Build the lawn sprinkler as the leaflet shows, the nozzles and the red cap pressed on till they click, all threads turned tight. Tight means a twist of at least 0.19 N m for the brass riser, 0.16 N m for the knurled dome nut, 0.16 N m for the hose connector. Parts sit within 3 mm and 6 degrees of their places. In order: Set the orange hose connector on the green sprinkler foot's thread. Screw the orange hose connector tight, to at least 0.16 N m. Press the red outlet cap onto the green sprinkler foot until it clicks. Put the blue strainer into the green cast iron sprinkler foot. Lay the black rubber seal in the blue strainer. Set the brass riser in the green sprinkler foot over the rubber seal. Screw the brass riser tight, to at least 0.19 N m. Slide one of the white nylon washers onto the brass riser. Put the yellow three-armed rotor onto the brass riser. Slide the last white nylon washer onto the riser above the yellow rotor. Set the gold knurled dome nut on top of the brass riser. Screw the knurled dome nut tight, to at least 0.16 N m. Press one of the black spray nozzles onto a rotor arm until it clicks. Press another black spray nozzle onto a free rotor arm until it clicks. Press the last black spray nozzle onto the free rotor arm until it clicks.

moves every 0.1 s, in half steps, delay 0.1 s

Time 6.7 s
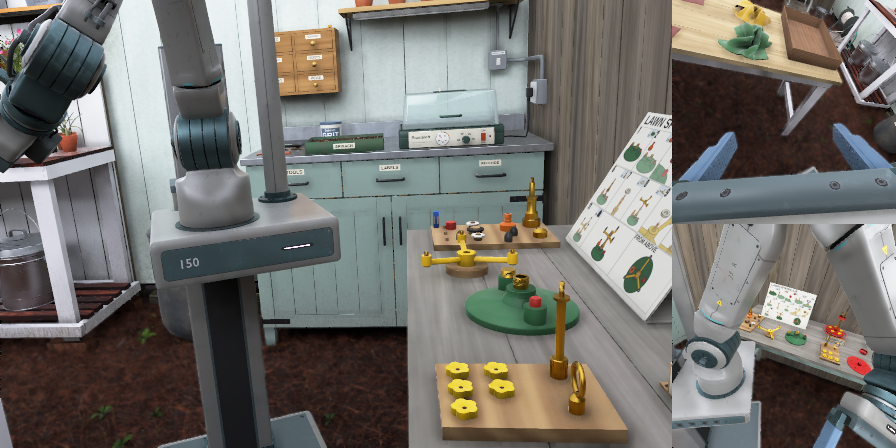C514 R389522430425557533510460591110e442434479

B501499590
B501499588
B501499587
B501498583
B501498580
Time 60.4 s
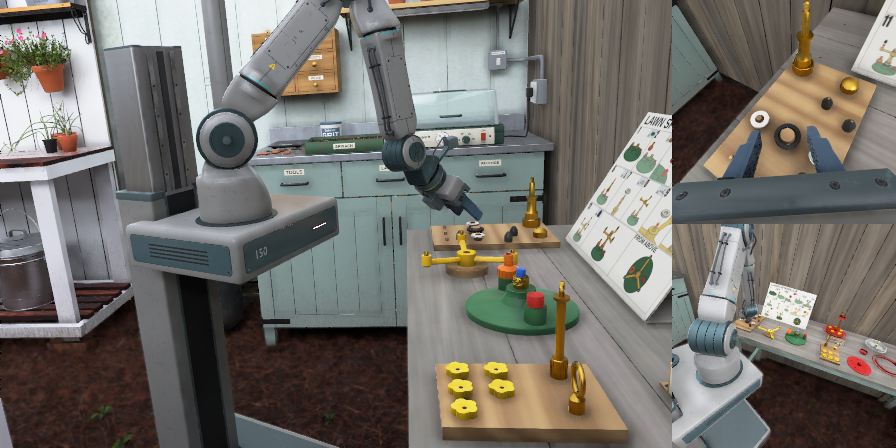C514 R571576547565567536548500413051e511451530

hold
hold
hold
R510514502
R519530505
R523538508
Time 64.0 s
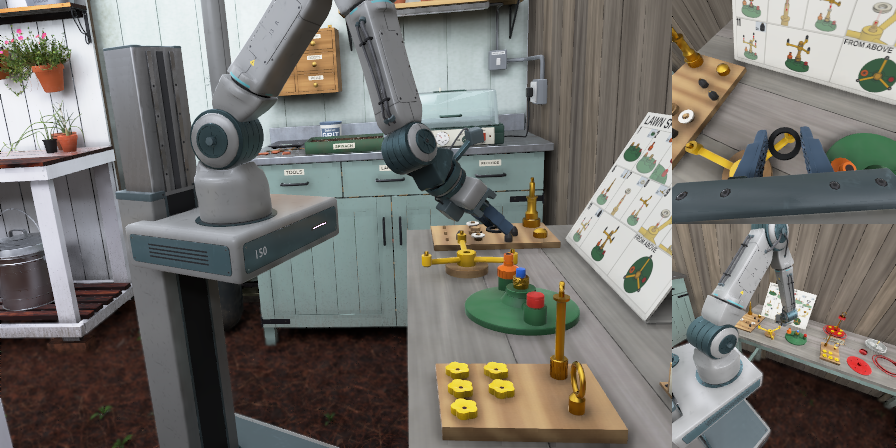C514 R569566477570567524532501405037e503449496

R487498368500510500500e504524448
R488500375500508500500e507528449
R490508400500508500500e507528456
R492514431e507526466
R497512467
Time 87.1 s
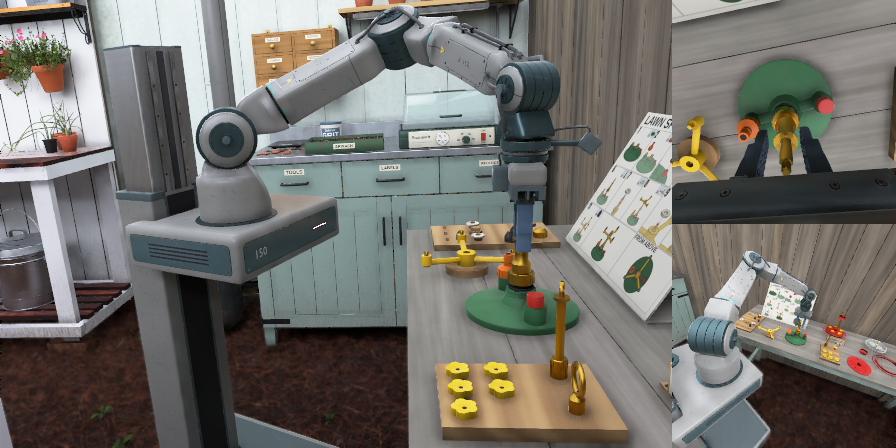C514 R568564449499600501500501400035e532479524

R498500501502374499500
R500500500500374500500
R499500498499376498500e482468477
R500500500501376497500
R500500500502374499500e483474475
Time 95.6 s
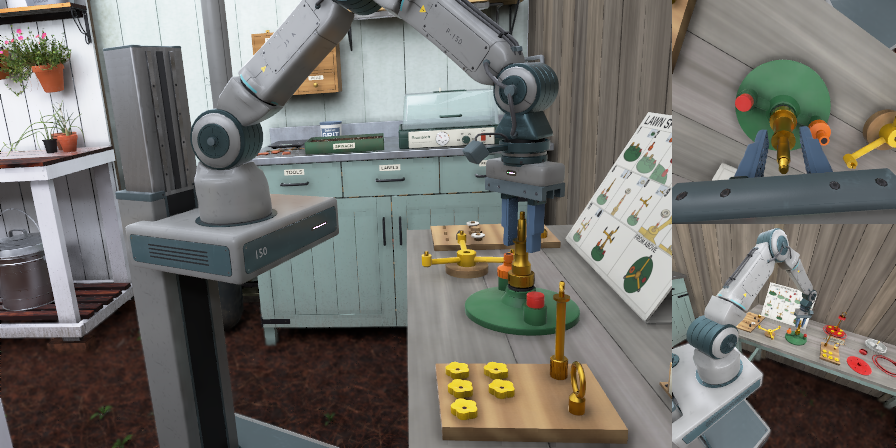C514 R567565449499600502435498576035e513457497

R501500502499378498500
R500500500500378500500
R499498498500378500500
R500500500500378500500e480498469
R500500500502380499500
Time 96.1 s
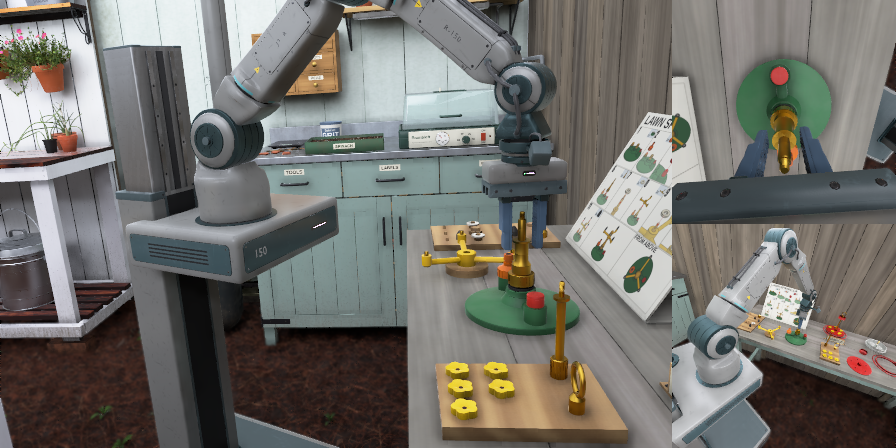C514 R567565449499600501402499479035e508456489

R498500501502394499500
R497500499499420498483e479498467
R500500500499480498500
R501500502500540500500
R501500502500588500500
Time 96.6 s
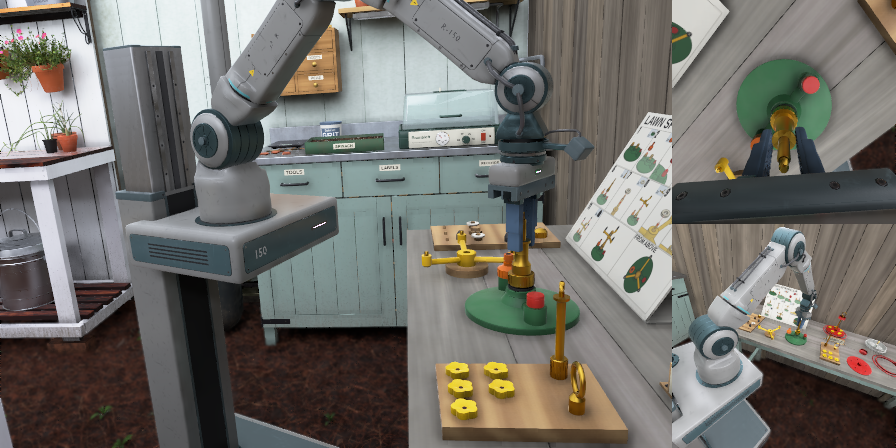C514 R567565449499600501419500441025e505456484

R501500502500614500500
R500500500501626502490
R500500500501626502500
R500500500501626502500
R500500500501626502500e526508539
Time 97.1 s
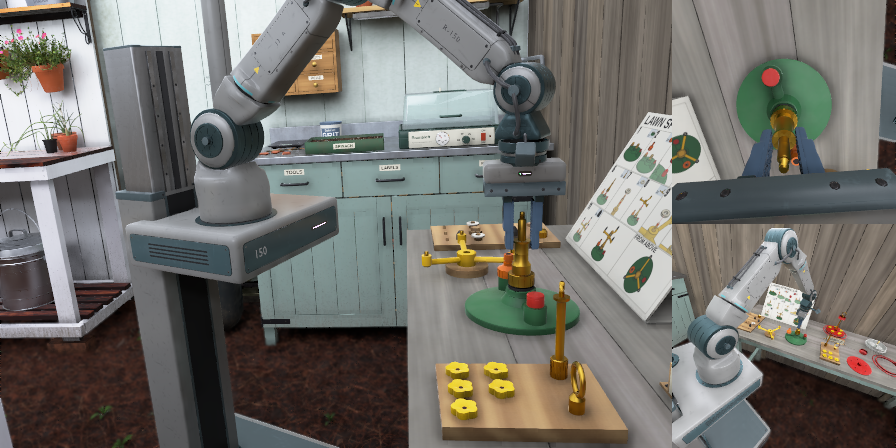C514 R567565449500600501409499542025e509456491

R500500500501626502500
R498500501501626502500
R498500501501626502500
R498500501502626504500
R498500501502626504500e527518536
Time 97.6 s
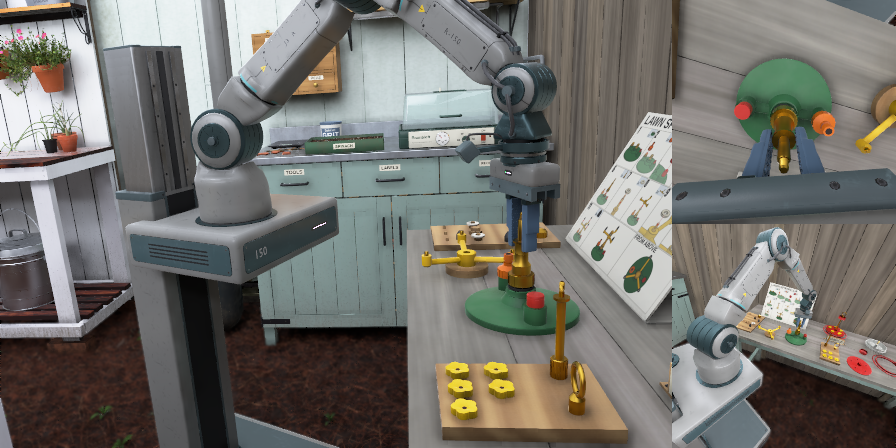C514 R567565449500600501497499600025e515458500

R499500503501626502500
R499500503501626502500
R499500503501628502500
R499500503501626502500e526522535
R499500503501626502500
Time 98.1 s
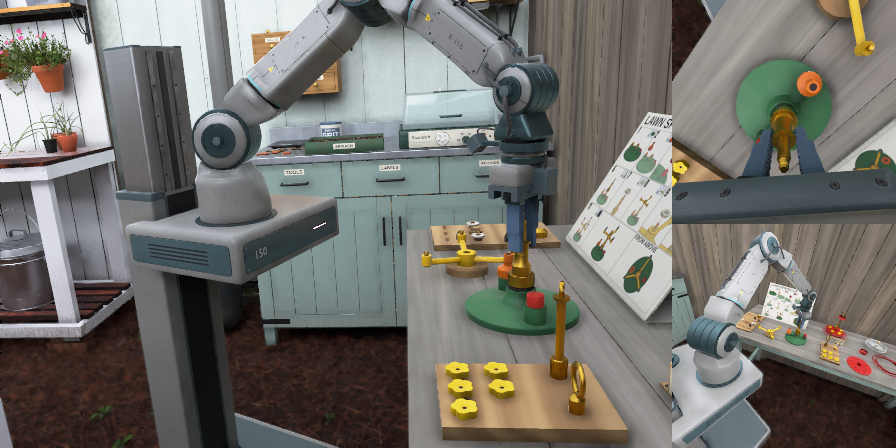C514 R567565449500600501588500547025e521463509

R499500503501626502500
R499500503501626502500
R499500503501626502500e525532533
R499500503501626502500
R501500502499626503500
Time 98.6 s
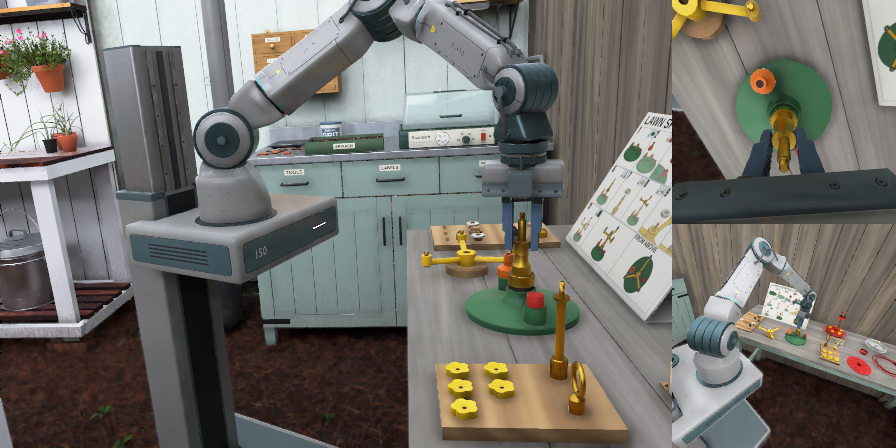C514 R567565449500600501581500442025e527469517

R501500502502626504500
R501500502502626504500e522536525
R501500502501624502500
R501500502501610502500
R501500502501588502500
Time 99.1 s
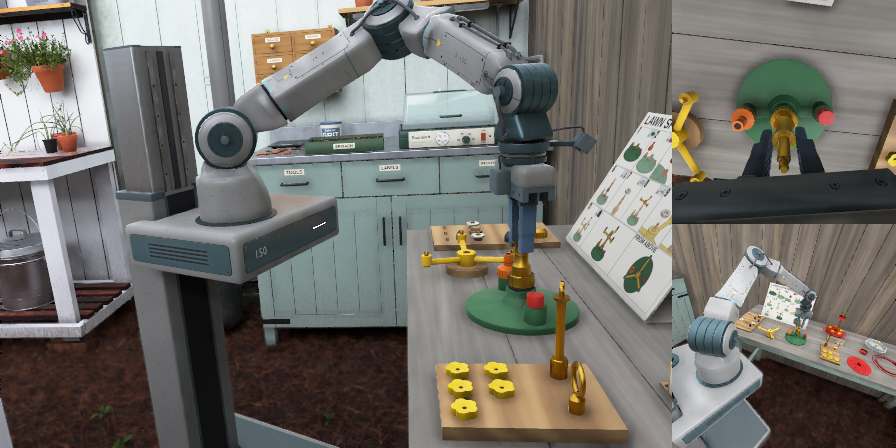C514 R567565449500600501488501401025e531477523

R501500502501552502500
hold
hold
hold
R501498502500478500510
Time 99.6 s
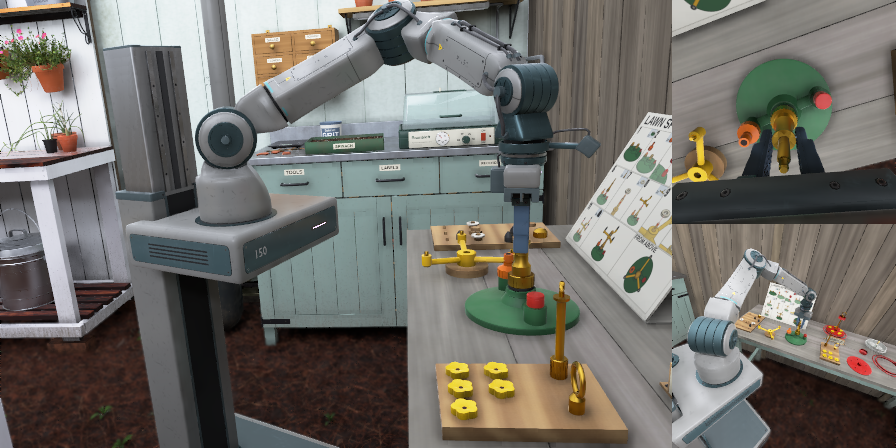C514 R567565449499600501465501406025e532479524

R501498502502456499500e495492493
R500500500502432499500
R499502498500422500500
R498500496500424500500
R497500499500440500483
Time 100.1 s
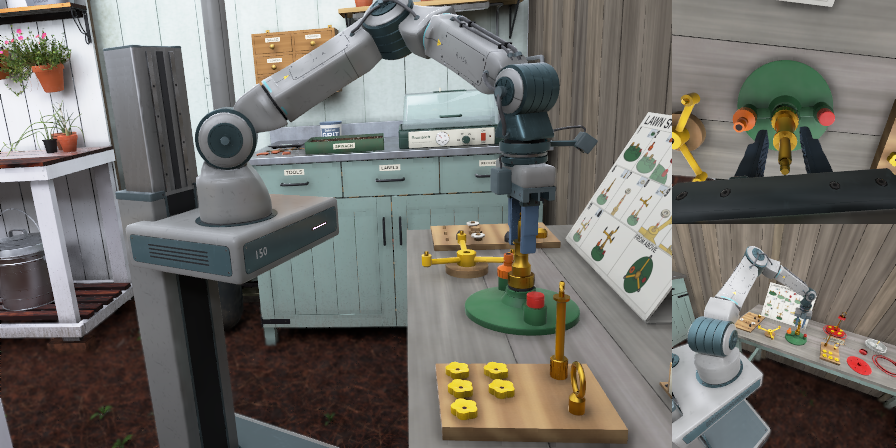C514 R567565449499600501519501402035e530475521

R500500500500478500500
R500500500500512500500
R500500500500532500500e508512509
R499500498500538500500
R498500501500544500500
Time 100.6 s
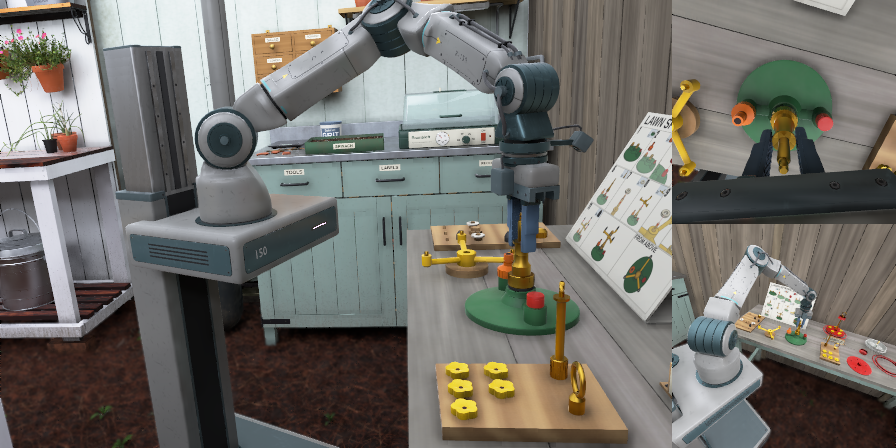C514 R567565449500600501513501401025e530475522

R498500501501550502500
R498500501501554502500
R498500501500554500490
R498500501500554500500
R498500501500554500500e509520511
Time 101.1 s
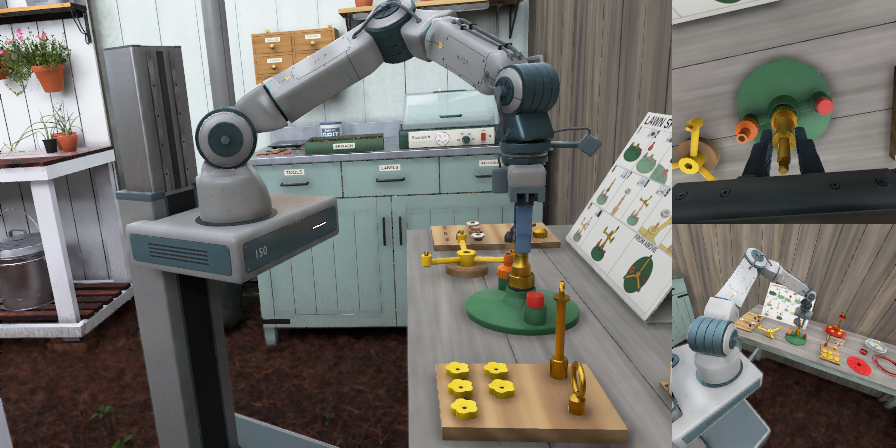C514 R567565449500600501468501405025e532478523

R498500501501554502500
R498500501501552502500
R498500501500534500500
hold
hold
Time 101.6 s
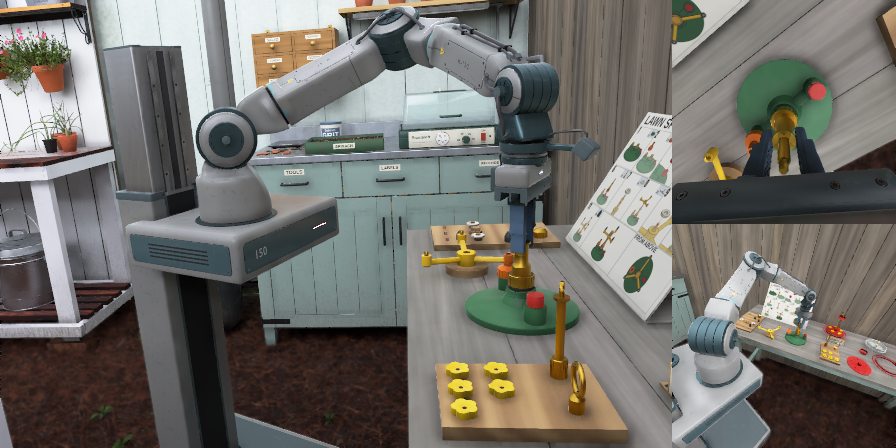C514 R568565449500600501439501421025e533481525

R498500501501502502514
hold
hold
hold
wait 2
R500474500
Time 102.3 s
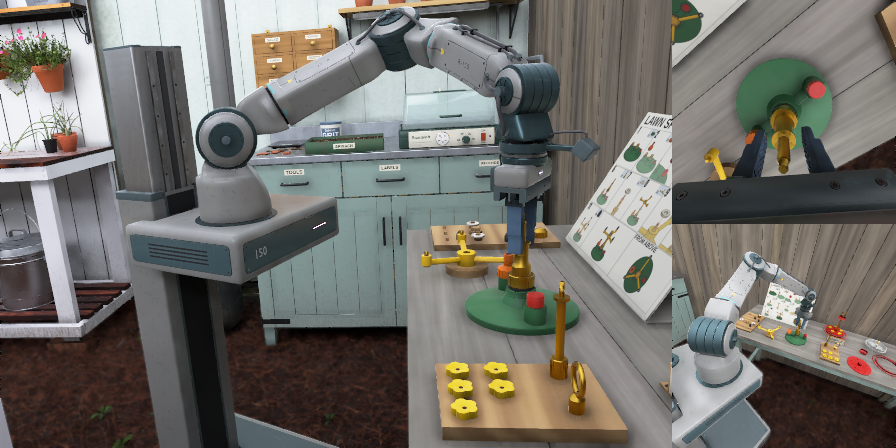C514 R567565449499600502438501421039e533482525

R498448501
R498428501
R497432508499498498500
R482458538504486494500e474458531
R464488572510474487500e462446549
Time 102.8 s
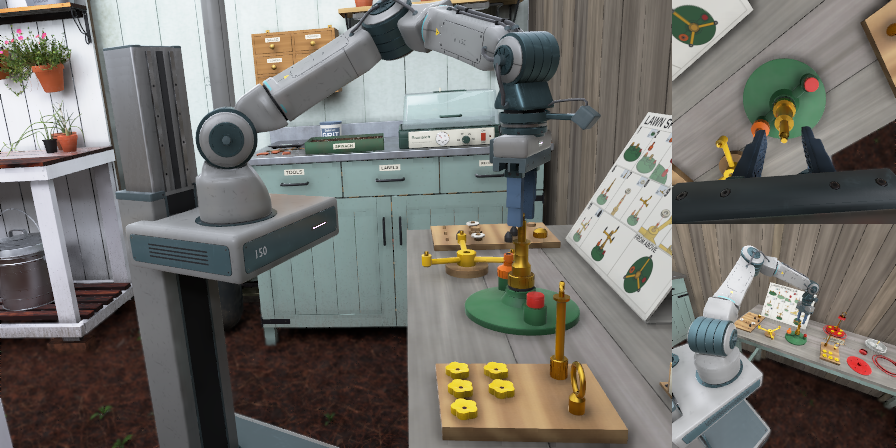C514 R567552450500600502440501420039e529473528

R450512597512466482500e448434557
R446522608512462477500e438428553
R444526613512460477500e432430544
R447526614511460476503e429432533
R455528617509460475500e430436524
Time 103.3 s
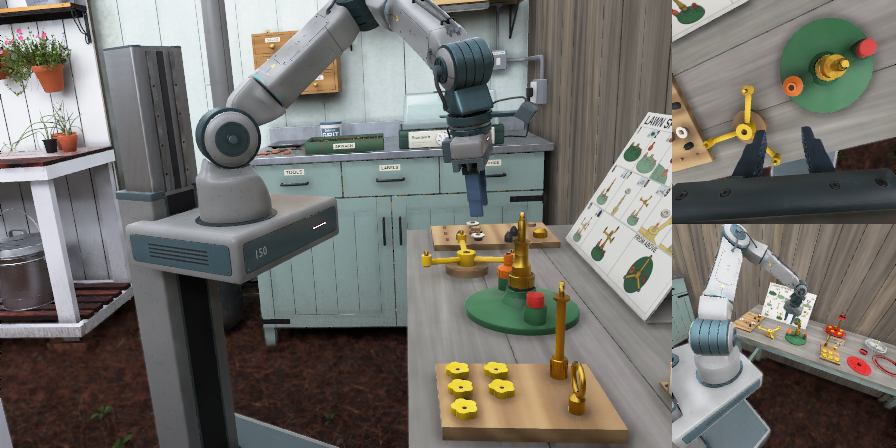C514 R554556476516598514469518407039e513456540

R464528620508458473500e433444516
R479528624506458469500e442456512
R493526625505458467500e454468509
R511526626503458466500e471482514
R525526624503460466500e488500523
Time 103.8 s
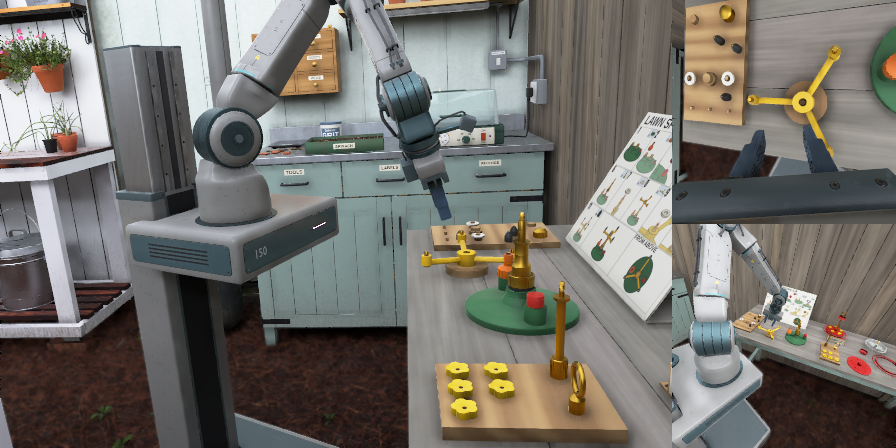C514 R548563507533590528510526404042e500445544

R541526622500462465500e504516535
R551524619499464463500e515528546
R560522616498466464500e523536553
R565522611498468464500e523546560
R567522611497470462500e523552564
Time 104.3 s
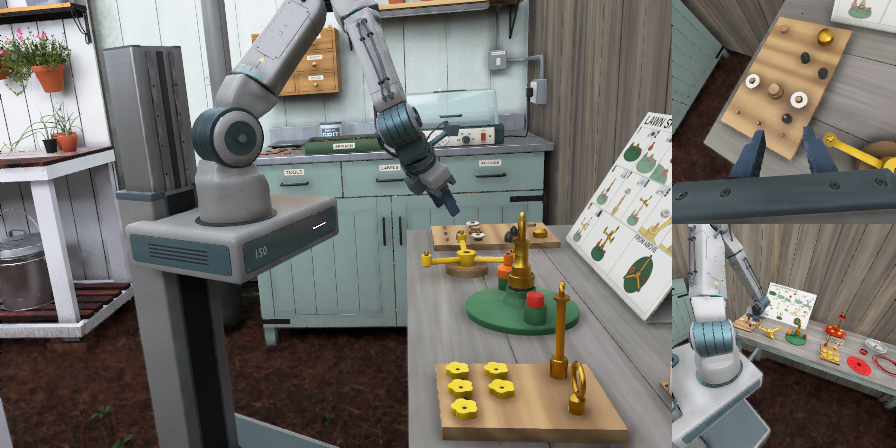C514 R560569537548578540547516413042e503452556

R563522606496472465500e519556566
R553524584497480473500
R540526557498486481500
R523520527
hold
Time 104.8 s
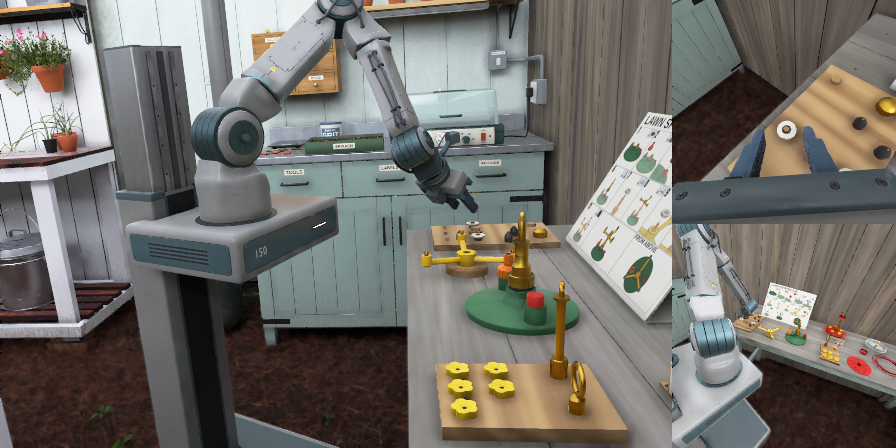C514 R573576558557567548564500423042e507464567

hold
R499498498
hold
hold
R510514502
R518528507
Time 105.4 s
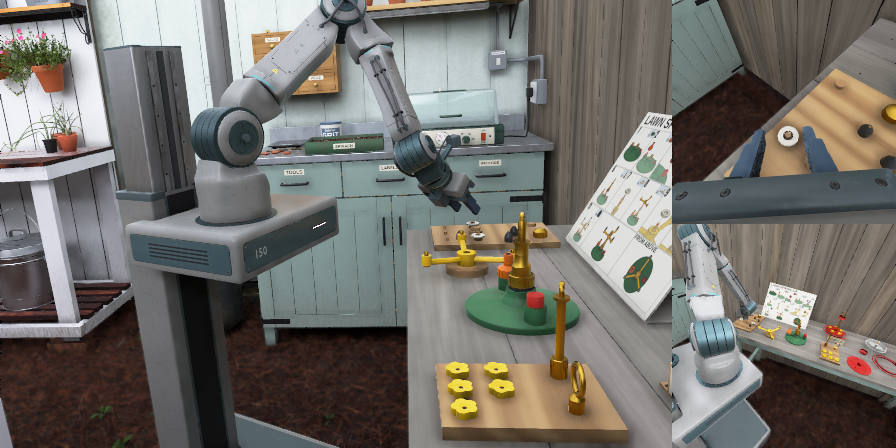C514 R573576559557566548564500423042e508465568

R521536508
R517532508
R509522507
R507514506
hold
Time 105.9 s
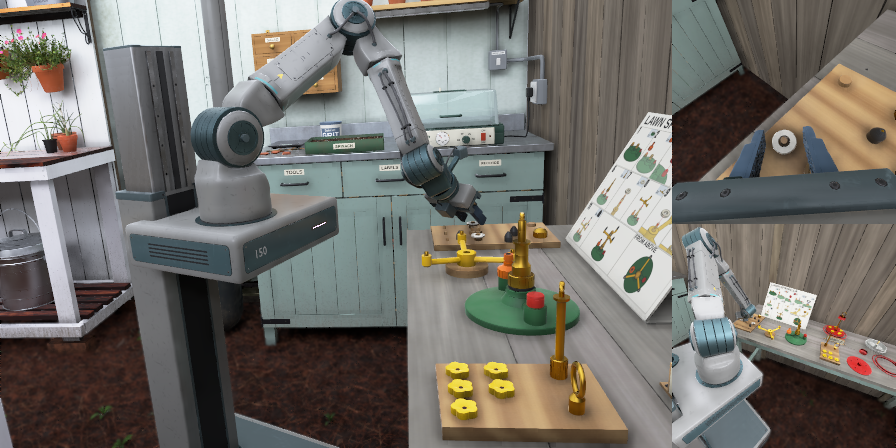C514 R577583561557566548564500423042e512471569

hold
hold
R500500500500500500482
hold
hold
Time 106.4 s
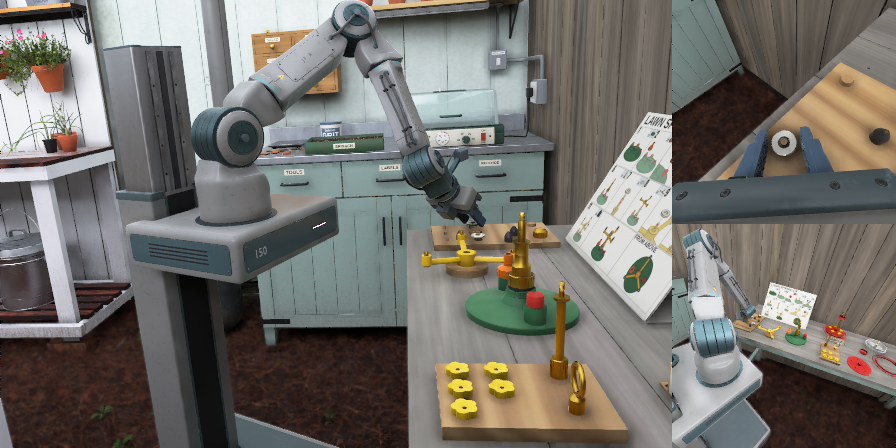C514 R578584561557566548564500423028e512471569

R500500500500500500494
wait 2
R498476496500502500500e484482503
R497454484498504501500
R493442449497516503500
R490446411498528505500
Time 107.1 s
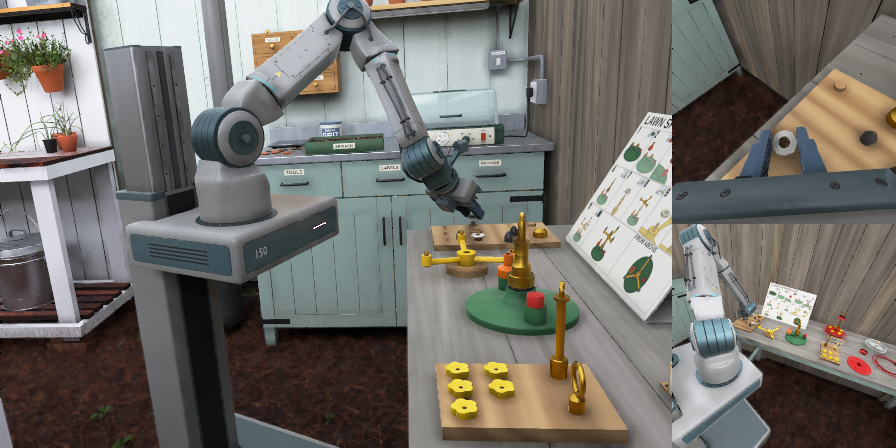C514 R577577557559567545561500420028e508465567

R488446386500538500500e479450461
R488446375502542495500e482458464
R485450374500542496500e484464463
R486456371499542498500e487466460
R485460369500542500500e486468458
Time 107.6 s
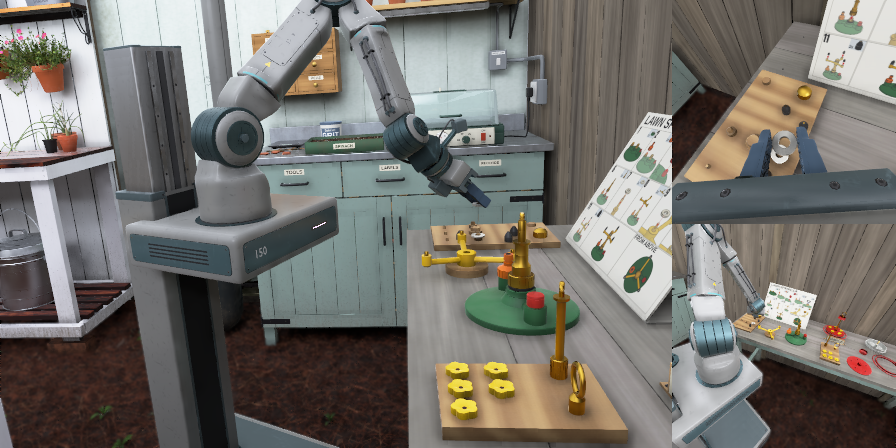C514 R574564526572566522529500404028e504454557

R483460370500542500500e486470458
R482462371500542500500e486472458
R482460373500542500500e487474460
R483460370500542500500
R482460371498542501500
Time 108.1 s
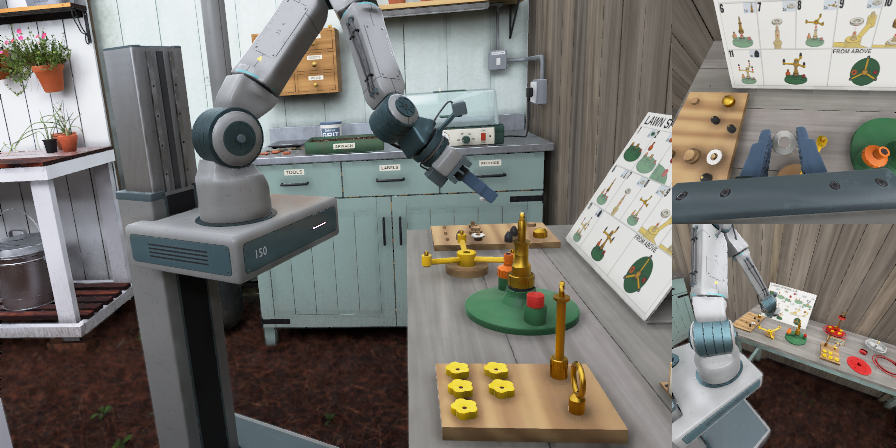C514 R569554493575566495493501400028e501447546

R479466370498544505500
R480472372499544509500
R480476372500542504500e504494463
R480478378499540498500e516506471
R485490404498532496500e528516484
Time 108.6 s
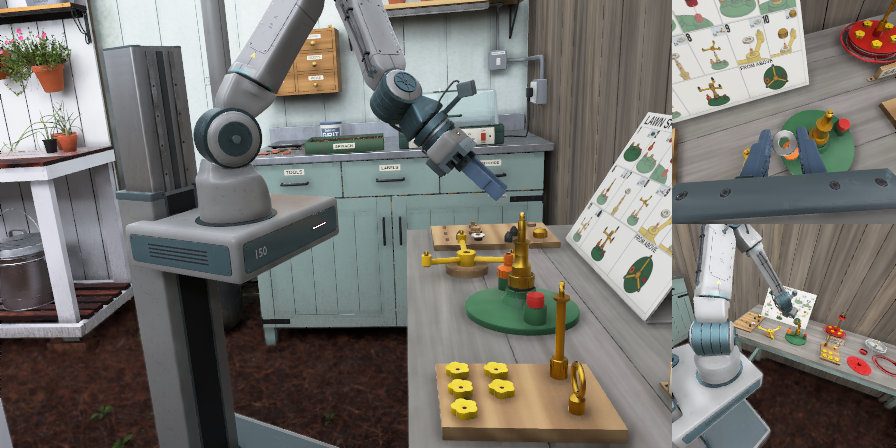C514 R564547461566568469457500410028e500444536

R489502435498522494500
R495506467
hold
hold
R500500500
